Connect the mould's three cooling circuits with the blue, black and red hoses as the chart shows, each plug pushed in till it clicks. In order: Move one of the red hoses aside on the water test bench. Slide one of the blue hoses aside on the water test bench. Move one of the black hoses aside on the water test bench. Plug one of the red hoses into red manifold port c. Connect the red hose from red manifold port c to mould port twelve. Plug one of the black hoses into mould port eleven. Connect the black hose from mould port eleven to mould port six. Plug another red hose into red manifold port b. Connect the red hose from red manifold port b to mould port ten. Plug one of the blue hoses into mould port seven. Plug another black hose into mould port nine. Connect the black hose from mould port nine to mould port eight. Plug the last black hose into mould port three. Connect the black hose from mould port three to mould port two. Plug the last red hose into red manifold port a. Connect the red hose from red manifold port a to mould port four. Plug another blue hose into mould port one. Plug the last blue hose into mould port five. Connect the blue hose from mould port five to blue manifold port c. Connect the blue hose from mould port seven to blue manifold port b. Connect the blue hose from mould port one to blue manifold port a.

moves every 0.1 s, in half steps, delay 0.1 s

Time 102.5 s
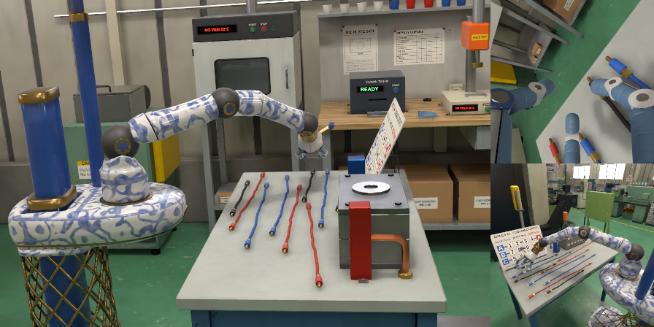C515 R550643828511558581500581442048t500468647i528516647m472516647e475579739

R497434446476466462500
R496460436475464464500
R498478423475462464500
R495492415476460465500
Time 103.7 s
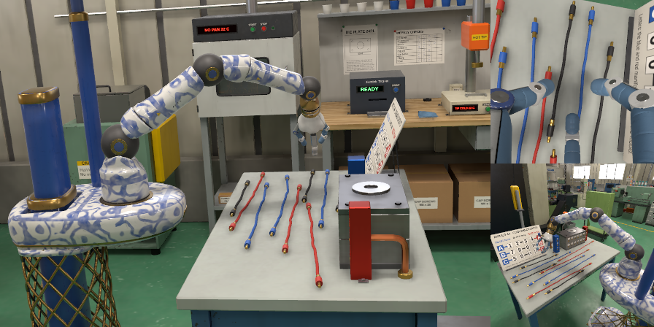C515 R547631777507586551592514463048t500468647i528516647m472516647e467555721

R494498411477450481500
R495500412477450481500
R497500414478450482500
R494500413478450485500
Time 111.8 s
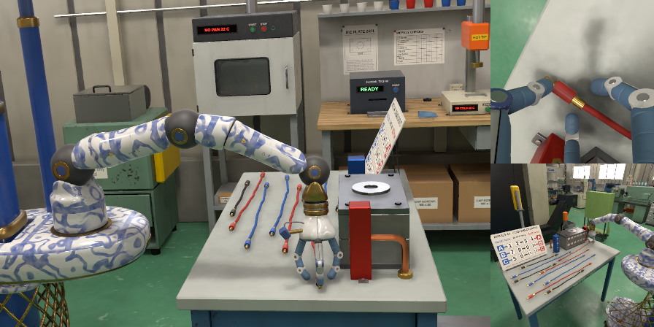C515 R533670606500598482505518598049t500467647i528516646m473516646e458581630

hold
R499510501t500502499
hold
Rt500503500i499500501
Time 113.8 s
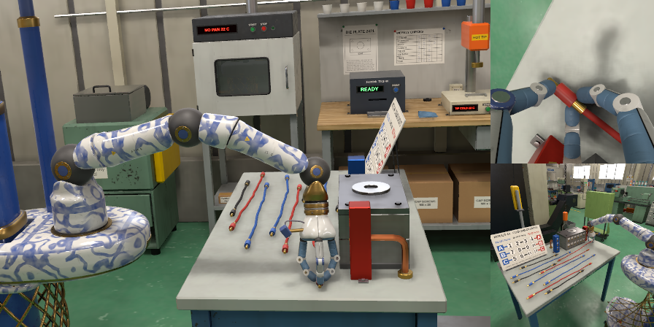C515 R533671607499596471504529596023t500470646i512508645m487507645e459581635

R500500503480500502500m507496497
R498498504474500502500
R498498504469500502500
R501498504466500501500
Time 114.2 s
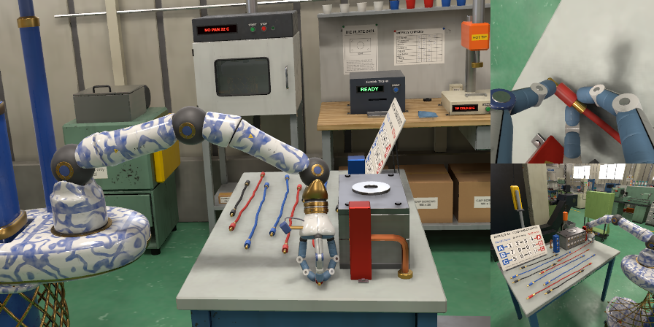C515 R533670607497589454503546589023t500471646i512508645m487508645e461581643

R503498506466500501500
R501498507466500501500
R501498507463500501500
R500500506463500501500
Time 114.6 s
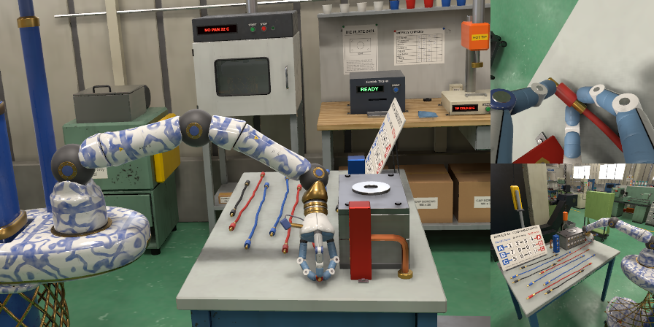C515 R533670607496574433503567574016t500476645i511506645m488506644e463587654

R500500506463500501500t500504499i492497496m508497496
R500498506463500501500
R501498507466500501500t500502500
R500498506472500502500t500501500i492498496m508498496
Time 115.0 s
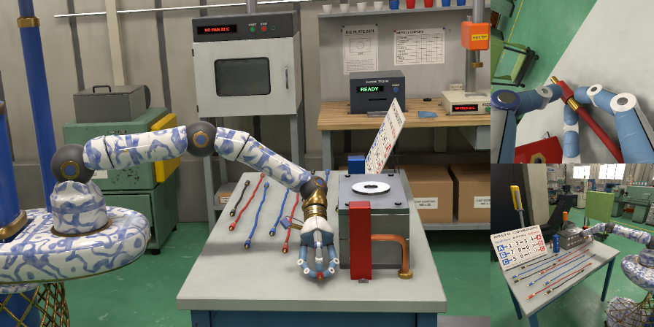C515 R533669608496554416502584554014t500479644i510505644m488505644e464597663

R500498503479500501500
R500500503484500501500m508499496
R500498500490500501500
R500498500i491499496
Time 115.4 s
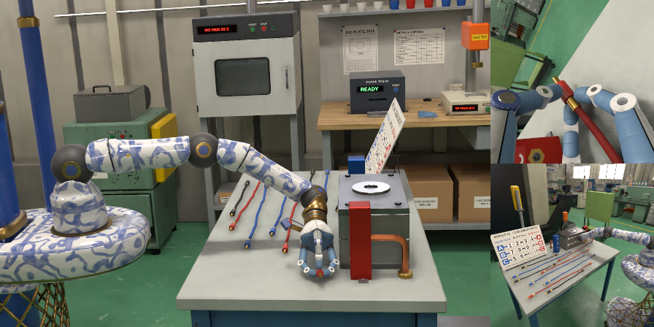C515 R533668609495543410502590543014t500479644i510505644m489505644e464604665

Rt500502499i494497497m506498497
hold
hold
R500498500t500506498i487495493m512495494
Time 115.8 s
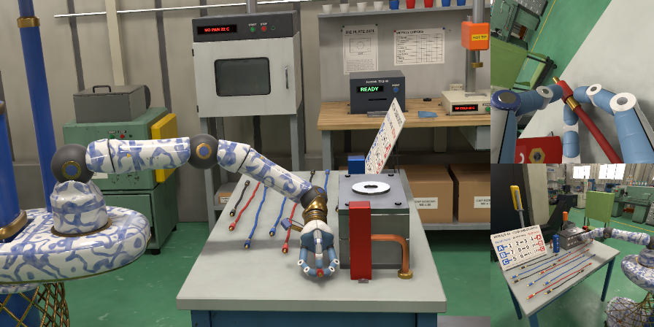C515 R533668609495543410501590543013t500479644i511504644m489505644e464604665

R500496500t500512495i480491487m519491488
R499492499i480491486m520491487
R499488499
R500484500t500510495i480492487
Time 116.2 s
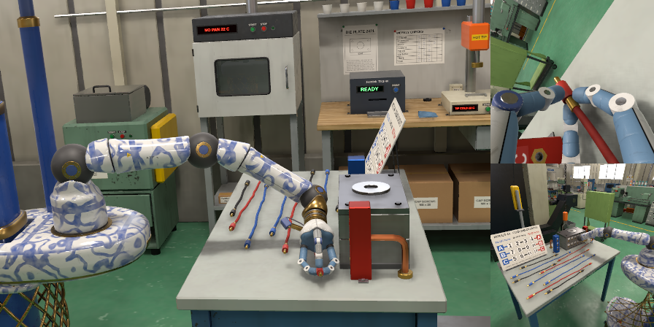C515 R533667608495543410501590543010t500482644i509503643m489504643e464602666

R500484500500498500500m520492487
R500488500503496500500
R499488501506492500500
R496488501508488500500
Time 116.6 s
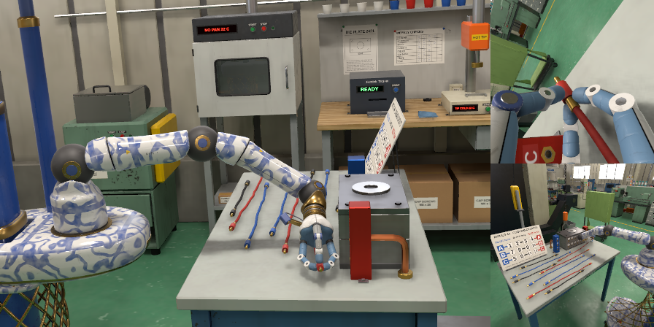C515 R533664609498545411500589545010t500482643i509504644m489504643e463596667

R493486501511484500500
R492484500514480501500
R492480500515476502500
R490478501517472504500
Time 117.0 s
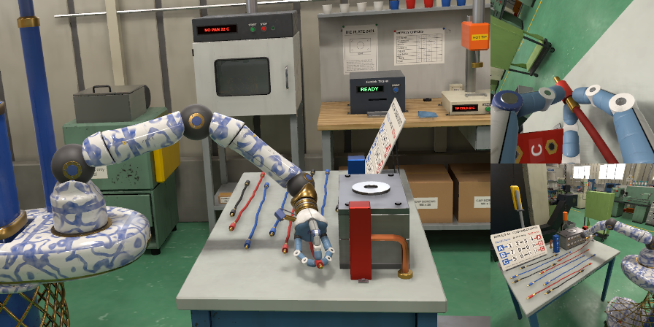C515 R532661609511553416492585552010t500482643i509504644m489504643e460580668

R489476502520470504500i480492487m521492487
R489476502521470505500
R490476501521468508500i480493487
R492476500521468508500
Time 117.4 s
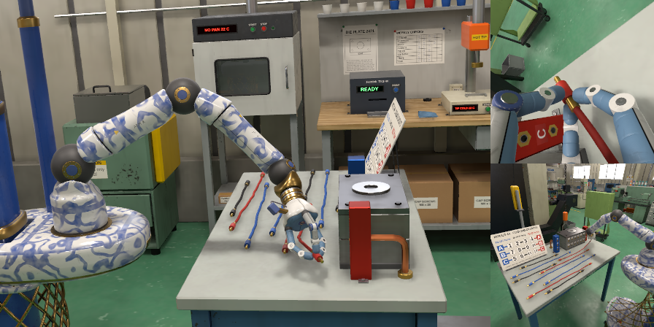C515 R531656610528565429475576560010t500482643i509504644m489504644e452562664

R489476500519470509500m521493486
R489476500518470511500
R492476500518468511500
R492476500517468509500t500509496
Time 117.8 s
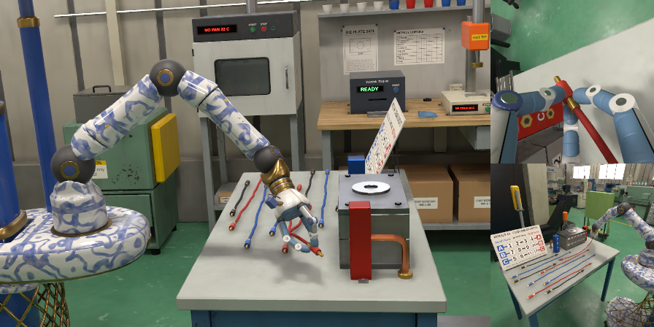C515 R529651611538575446456566561010t500482643i509504644m489504644e445550655

R492476500515468511500m522492486
R490480504511466509500
R490484507510464507500
R490488512507462507500i480493487m522493486
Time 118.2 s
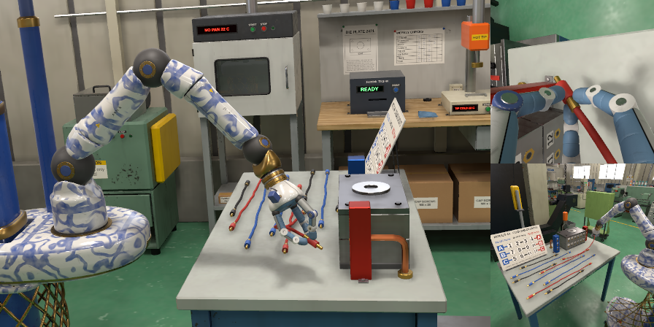C515 R527647612545581463437558552010t500482643i509504644m489504644e437543644

R491496517504462504500
R494504517504464502500
R498512513501464499500
R504524504498466491500m522493485
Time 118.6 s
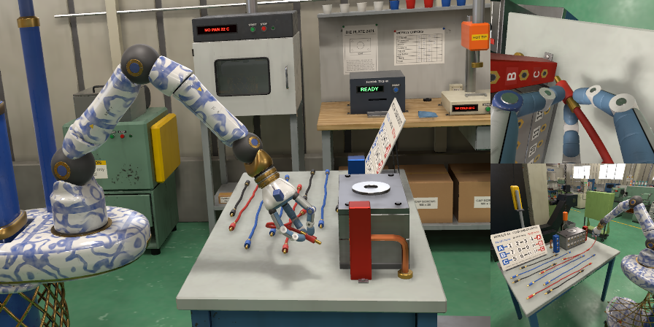C515 R526647616552582478424557533010t500482643i509505644m489504644e433541637

R508534500496468487500
R507530502498478486500e544526601
R507516499497488481500e542532608
R511508498494490479500e535536585
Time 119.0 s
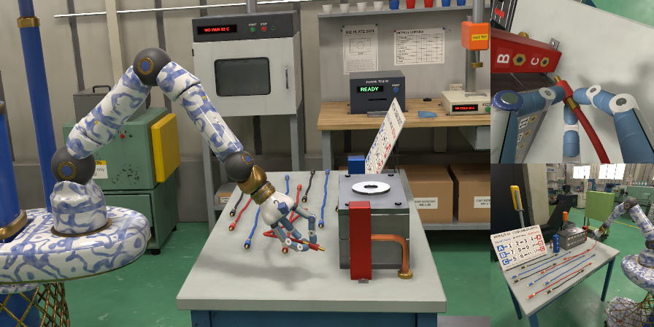C515 R528653616564575486427566518010t500482643i509505644m490505644e441546654

R512514495494492473500t500508496i480493487m523493485
R513522496494492467500
R511524498493494466500
R510524496493494469500
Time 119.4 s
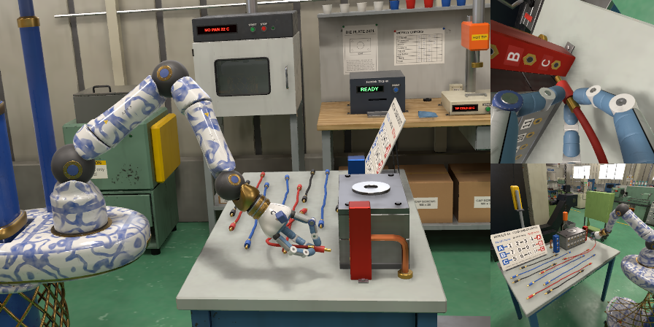C515 R531657616580559487442581511010t500482643i509505644m490505644e449558666

R509522498494494470500
R507522499495496474500
R510524499498498483500
R513526499
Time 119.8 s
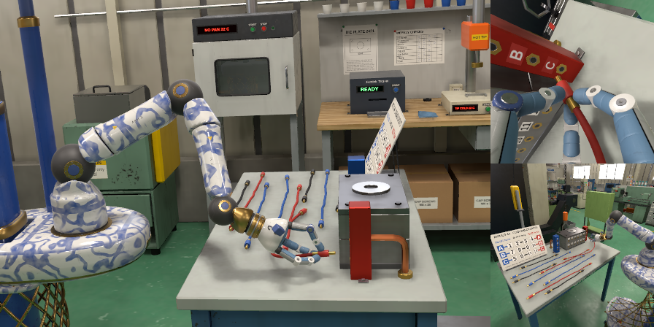C515 R534661615589543488457590506010t500482643i509505644m490505644e456570668

R509520498500500497500m523493484
hold
R500502500
hold
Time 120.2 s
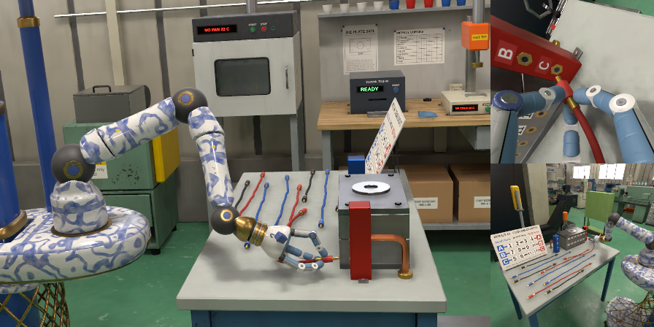C515 R535664615590542488458591506010t500482643i509505644m490505644e457573668

Ri479493486
hold
R501498499499498501500t500507497m524493484
R506500497500498503500
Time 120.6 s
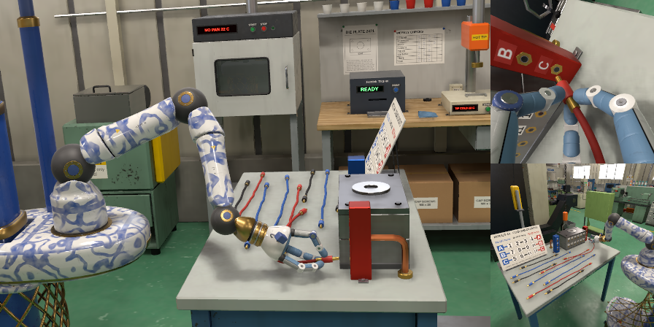C515 R535664615590542488458591505010t500482643i509505643m490505644e457573668

R509500498503498506500
R513502499502496509500
R514502498500496508500
R514502495500496508500
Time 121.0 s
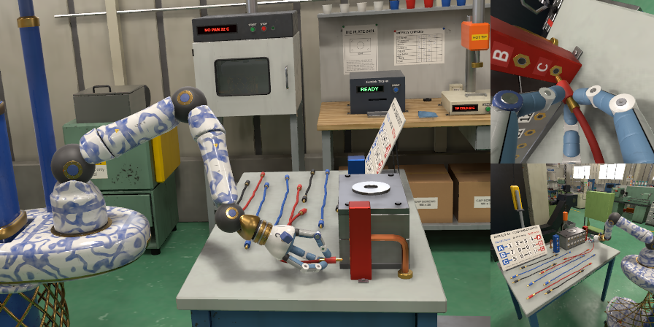C515 R538664615588547490453588505010t500482643i509505643m490505644e457572666

R512500495501496507500
R509498498501498504500
R507500499500500503500
R508500500500500503500
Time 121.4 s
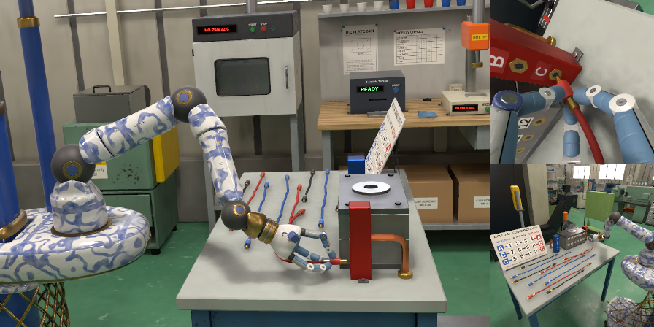C515 R540665614586550492450586505010t500482643i509505643m490505644e457571664

R510500499
R511498498m524493483
R511498498
R511500498
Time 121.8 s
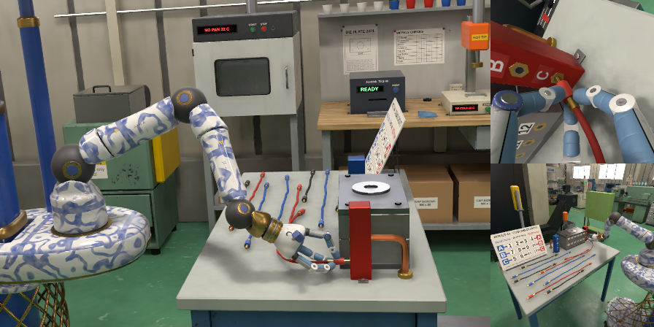C515 R542665614586551492449586505010t500482643i509505643m490505643e457572663

R509500498
Rt500506497
Rm524493484
hold
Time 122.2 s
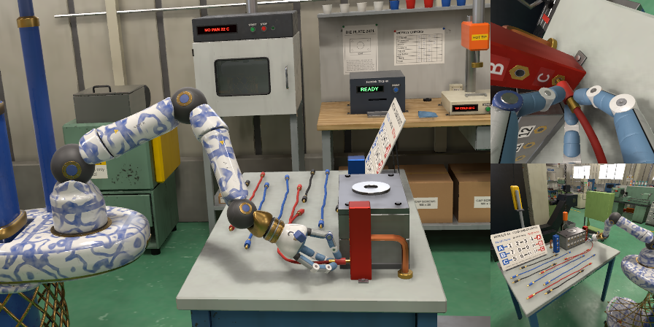C515 R543665613586551492449586505010t500482643i508505643m490505643e457572663

hold
R506500500
R510500499t500508497i477491484m527491481
R514500498t500509496i476490483m527491480
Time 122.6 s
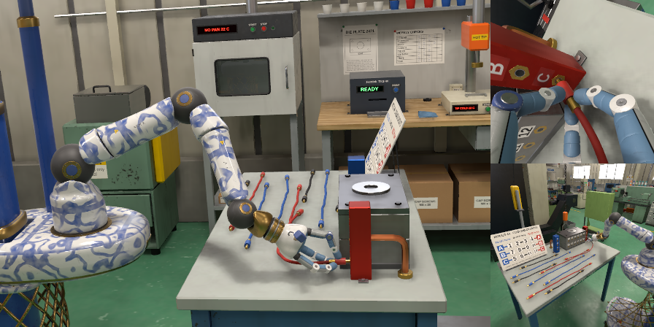C515 R543665613586551492449586505010t500483643i508505643m490505643e458572663

R517500498
R516500499
R520500498i477490484m526491481
R521500497
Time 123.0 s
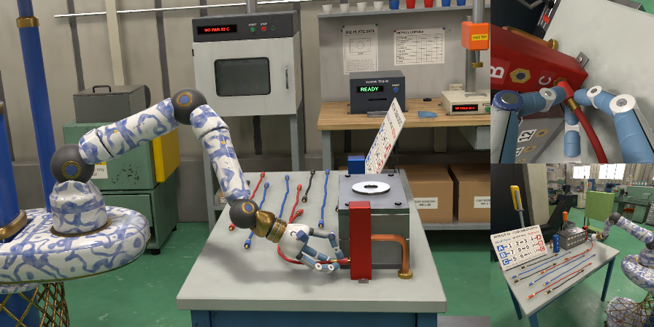C515 R544665613586551492449586505009t500484642i508506643m490506643e458573663

R524500497t500511494i479486484m522487484
R527500497
hold
Rt500510495m522487485
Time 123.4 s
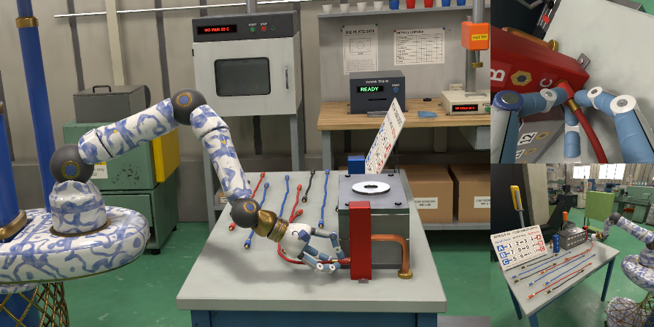C515 R546664613585551492449586505009t500484642i507506643m489506643e458573662

hold
hold
R510502499t500505498i489493494m512493494
R503502500t500500499i499500500m501500500
R503502500t500501500i499500500m501500500
